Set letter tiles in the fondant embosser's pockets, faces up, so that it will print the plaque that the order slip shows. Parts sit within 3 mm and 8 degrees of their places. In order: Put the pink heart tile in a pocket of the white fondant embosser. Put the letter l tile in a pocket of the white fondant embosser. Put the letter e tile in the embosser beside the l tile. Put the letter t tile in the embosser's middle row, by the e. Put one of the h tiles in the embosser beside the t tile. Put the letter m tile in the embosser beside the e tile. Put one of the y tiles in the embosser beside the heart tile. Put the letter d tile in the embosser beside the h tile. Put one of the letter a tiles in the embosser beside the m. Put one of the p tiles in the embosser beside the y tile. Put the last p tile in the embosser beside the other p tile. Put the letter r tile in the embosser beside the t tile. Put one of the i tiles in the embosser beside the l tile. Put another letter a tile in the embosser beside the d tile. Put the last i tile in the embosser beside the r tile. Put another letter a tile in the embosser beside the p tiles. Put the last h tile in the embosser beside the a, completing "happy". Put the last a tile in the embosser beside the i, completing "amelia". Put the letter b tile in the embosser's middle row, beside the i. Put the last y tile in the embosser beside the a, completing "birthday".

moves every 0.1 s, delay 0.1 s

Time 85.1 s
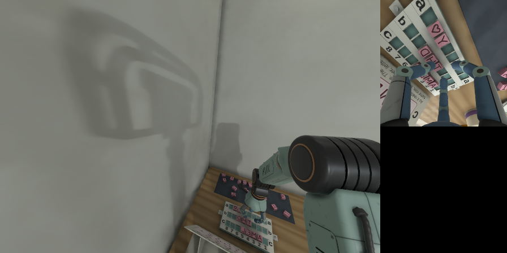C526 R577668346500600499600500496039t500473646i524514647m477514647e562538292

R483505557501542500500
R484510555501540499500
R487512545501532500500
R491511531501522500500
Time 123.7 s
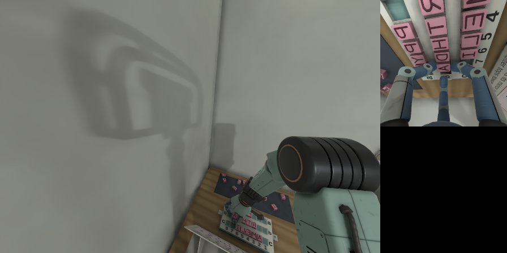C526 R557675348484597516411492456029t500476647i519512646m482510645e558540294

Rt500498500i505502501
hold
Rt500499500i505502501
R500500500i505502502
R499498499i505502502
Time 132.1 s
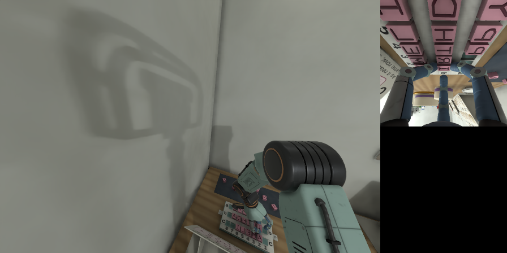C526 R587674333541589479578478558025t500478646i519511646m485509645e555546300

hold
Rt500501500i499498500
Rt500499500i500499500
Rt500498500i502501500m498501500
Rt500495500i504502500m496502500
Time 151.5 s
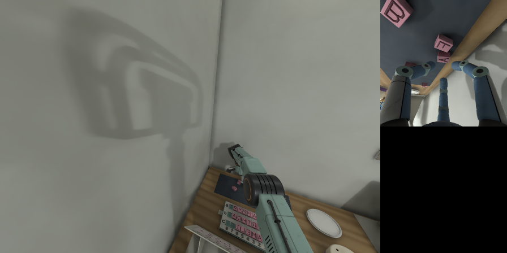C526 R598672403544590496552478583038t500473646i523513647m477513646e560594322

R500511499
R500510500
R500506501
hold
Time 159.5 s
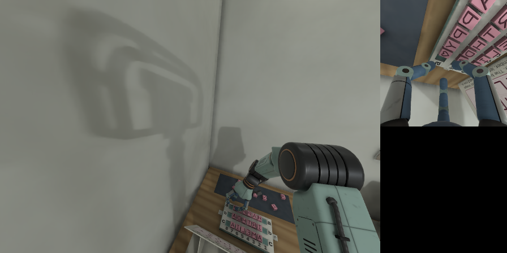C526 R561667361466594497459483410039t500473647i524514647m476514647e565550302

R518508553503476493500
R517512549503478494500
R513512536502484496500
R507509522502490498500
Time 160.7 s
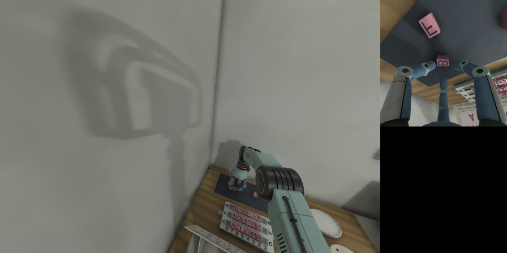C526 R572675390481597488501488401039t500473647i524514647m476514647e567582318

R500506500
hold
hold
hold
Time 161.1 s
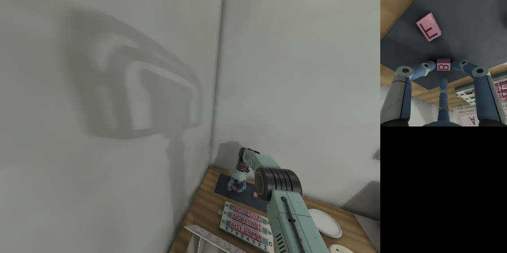C526 R572677390480597489501489401039t500473647i524514647m476514647e567584319

Rt500506500i495497500m505497500
hold
Rt500503499i497498499m503498499
Rt500504498i495497498m505497498
Rt500502500i498499500m501499500
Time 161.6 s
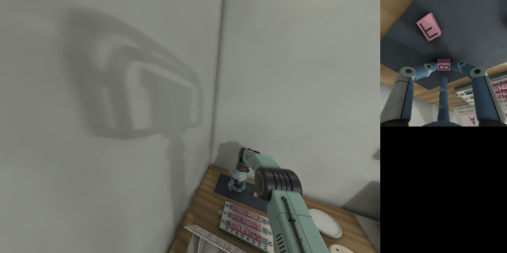C526 R572677390480597489501489401030t500477647i520512647m480511647e567584319

Rt500501500i498499499
Rt500502499i497497498m502499499
Rm502499499
R500498500t500504499i497496499m503499499
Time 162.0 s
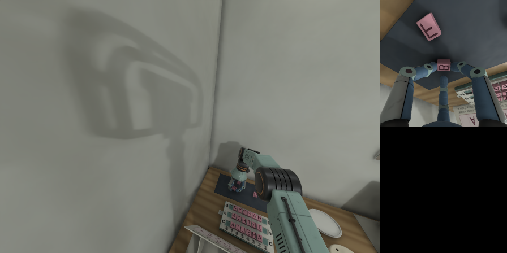C526 R572677390480597489501489401028t500478647i519512646m482510646e567584319

R500495500
R500491500
R500487500
R501483498500497500500t500502499
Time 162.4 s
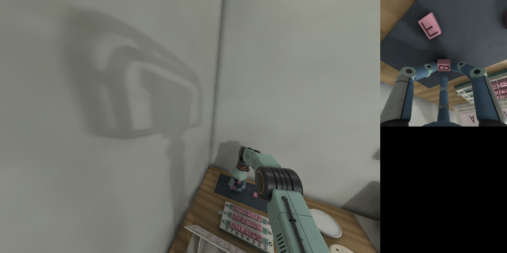C526 R572675390480597489501489401025t500478647i519512647m485509645e567582318

R503481493500493500500i498497499m499500500
R505483484500485500500
R508489474500475500500t500502500m498501501
R512494465499465500500
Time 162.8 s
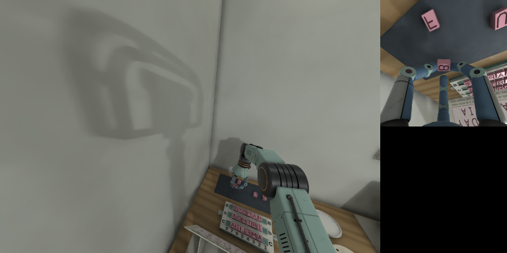C526 R573668386482597487513489401026t500478647i519512647m484509645e567575316

R515497457499457500500t500502499m500500501
R516499452499452500500i499497499
R517499451500450500500
R518499451500450500500m499500500
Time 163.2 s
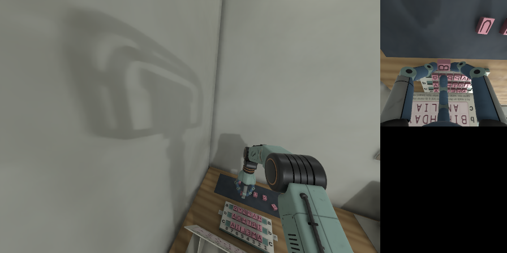C526 R579666368493597479567489426027t500478647i519512647m483510646e566561309

R518499452499450499500i499498500m499501500
R517500453499450499500t500501500
R517501454499450499500t500502500
R515503458499454500500i497498499
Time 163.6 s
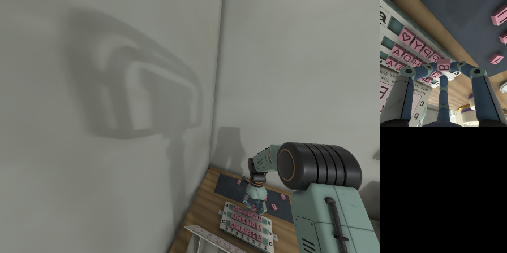C526 R587666347509598480599489491028t500478647i520512647m483510646e564546299

R512507464499461500500i498498499
R509509473500470500500t500501499
R506508483500481500500
R503505491500490500500
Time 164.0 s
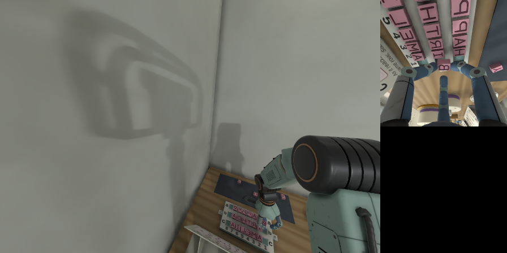C526 R592669332519598489587489548027t500478647i520512647m483510646e564538291

hold
R501500499499499499500
R500500500t500503499i497497498m501499499
hold
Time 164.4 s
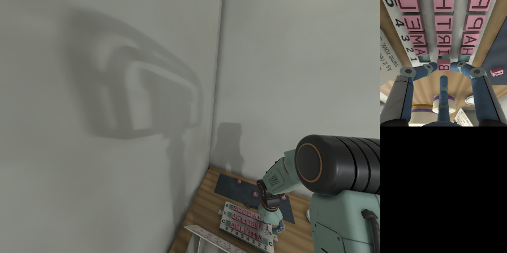C526 R593670329520597490582489556028t500478647i519512647m483510646e564537290

Rm501499499
R500502500501500501500t500504499i497496499m502499500
R501504500502499501500
R501506500502498500500m501499500
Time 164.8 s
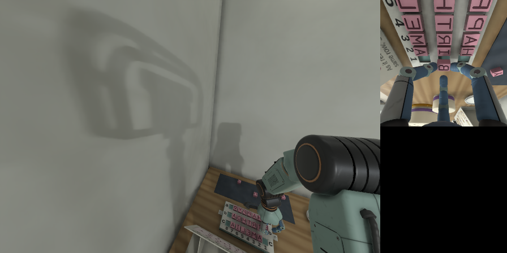C526 R593671329520597490582489556026t500478647i519512647m484509646e564538291

R500506500t500503499
R500506500t500502499i498497499m499501500
R500505500
R500504500t500501499m498501500
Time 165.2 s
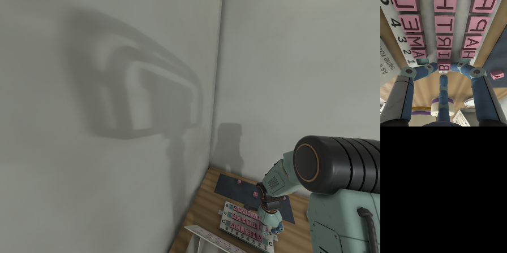C526 R593673330520598492581488558025t500478647i519512647m485509646e565539292

R500504500i499498499
R500503500t500501500
Rt500503500i497496499m501499500
Ri496496498
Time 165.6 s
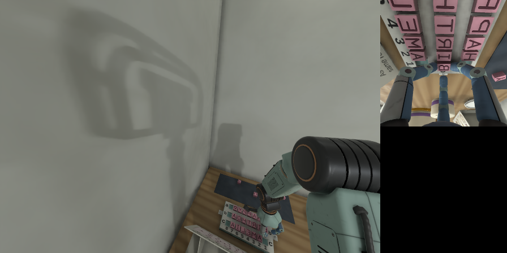C526 R593675330520598492581488558027t500478646i519512647m483510646e565540293

Rt500503499i496495498
Ri497496498
Rt500501500i499498500
Rt500500501i500500501
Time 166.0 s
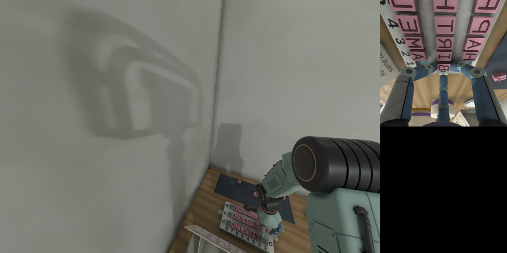C526 R593675330520598492581488558025t500478646i519512647m484509646e565540293

Rt500498500i502501500m497501500
Rt500495500i504502500m495503500
Rt500494500i505502499m494504500
Rt500493500m495503500
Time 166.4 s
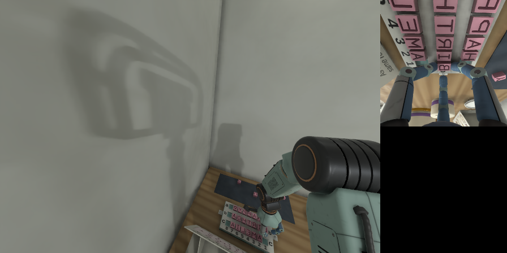C526 R593675330520598492581488558029t500478646i520513647m482510646e565540293

Ri504501500m496502501
Rt500495501i501500500
Rt500496501m499501501
Rt500499500i498498499m502499499
R500499499t500501500i497497499m503499499
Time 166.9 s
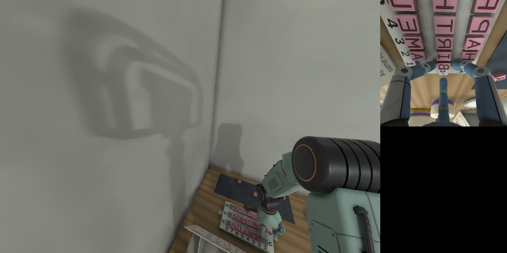C526 R593675330520598492581488558039t500473646i524514647m477513647e565540293

R500496499
R500492500
R500487501t500499501i502501501m497502501
R505487505501497501500t500499501
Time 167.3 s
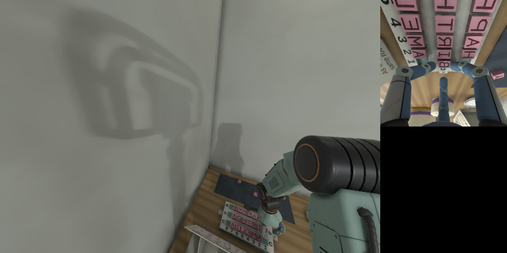C526 R593672329520598492581488558034t500474646i521512646m479512646e565539291

R514490514501493503500
R527493526501487505500i501501500
R540497539501481508500
R548502547501477509500
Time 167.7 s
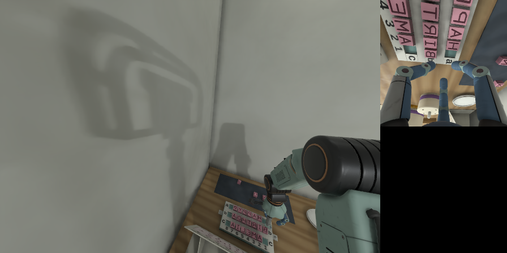C526 R601668338515599496572491568039t500473647i524513647m476514647e568538290

R551507550501475510500
R544511543501478509500
R532514532500483506500
R519511520500489503500
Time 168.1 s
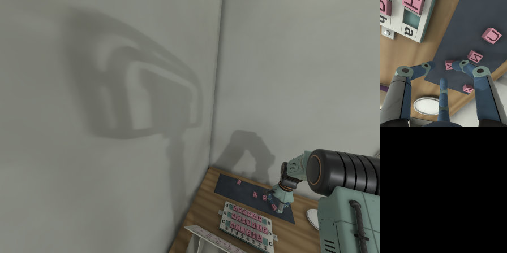C526 R621671357502600500547500588039t500473647i524514646m476514647e582553299

R507505508
hold
hold
hold
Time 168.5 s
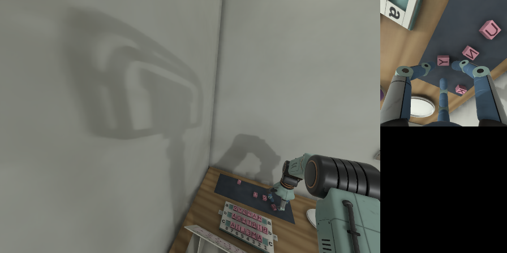C526 R624673360500600500541500591039t500473647i524514646m476514647e587560302

R500505499
R499509499
R499511499
R500509499
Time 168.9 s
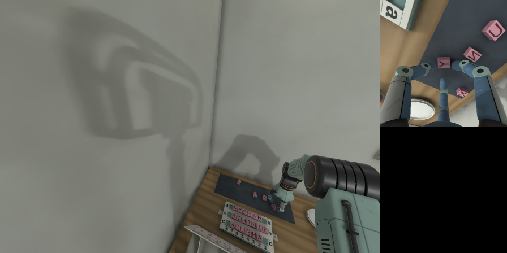C526 R624676360500600500541500591039t500473647i524514646m476514647e587560302

R500505500
R500502500
hold
hold
Rt500505500i496498500m504497500
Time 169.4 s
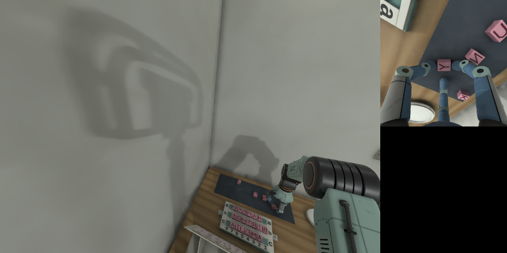C526 R624678360500600500541500591039t500473647i524514646m476514647e587562303

hold
Rt500505500i496498500m504497500
Rt500503499i497498499m503498499
Rt500503499i497498499m503498499
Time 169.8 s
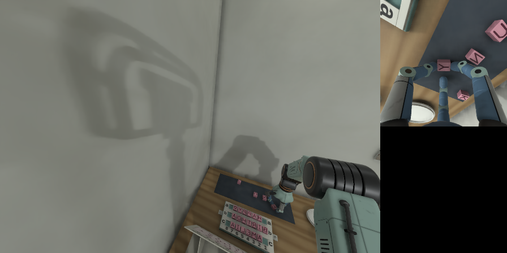C526 R624678360500600500541500591030t500477647i520512647m480511647e587562303

Rt500503499i496497499m503498499
hold
hold
R500499500
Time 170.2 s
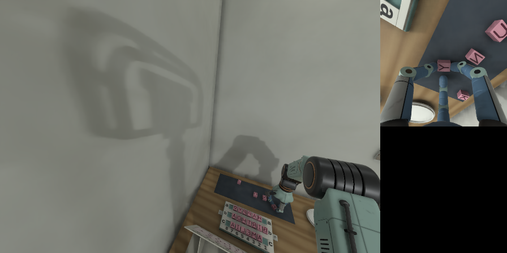C526 R624678360500600500541500591027t500478646i519512647m483509646e587562303

R500496500
R500493500
R500488500
R500484500500499500500
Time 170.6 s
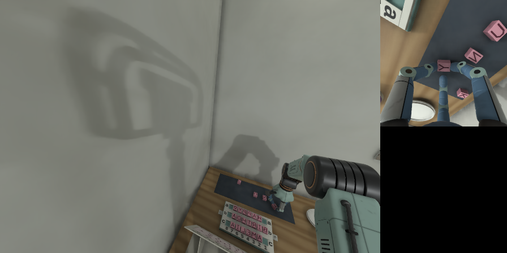C526 R624676360500600500541500591026t500478647i519512647m483509646e587561303

R497482500500496500500
R493482500500492500500
R485486500500485500500
R478492499500477501500
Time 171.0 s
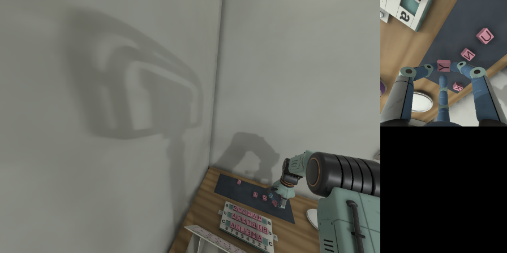C526 R621668360500600500533500594026t500478646i519512647m483509646e585556300

R470496499500468501500i498496498
R463499498500461500500
R457500497499456500500
R455500497499454500500
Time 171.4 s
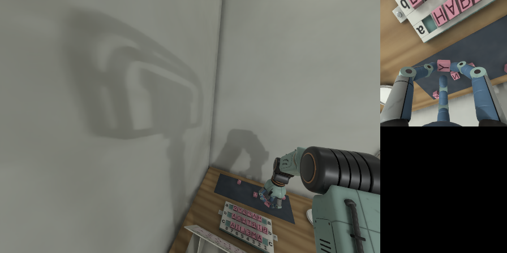C526 R608667359500600500483500599026t500478647i519512646m483509646e578551299

R452500496500452500500
R452499495500452501500
R452499494500452501500
R453500493500452500500
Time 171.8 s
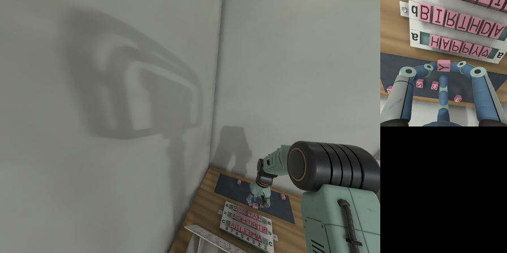C526 R587667358500600500423500563026t500478647i519512646m483509646e568546298

R452500492500452500500
R452500491499453501500
R455501491499454501500
R460503491500458500500
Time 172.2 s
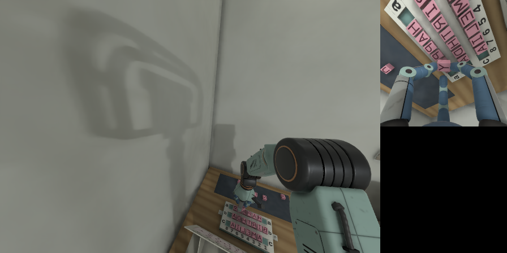C526 R567667354500600500400500497026t500478647i519512646m483509646e558542296

R466505493500465500500
R473508494500473501500
R482509495500481501500
R490506497500489500500
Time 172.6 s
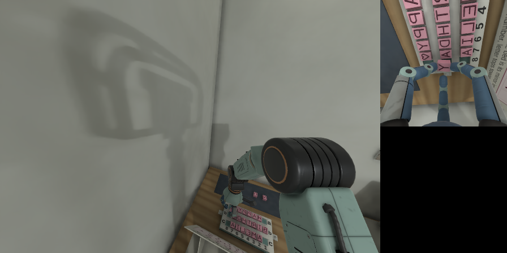C526 R553670351500600500413500450026t500478647i519512646m483509646e552541295

R496503499500495500500
R499501500
R500500500
hold
hold
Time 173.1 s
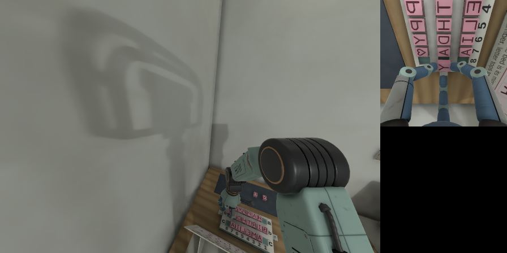C526 R551671351500600500417500444026t500478647i519512646m483509646e550542296

R500503500501499500500
R500505500501497500500
R500506500i499496499
R500507500501499499500
R501506500
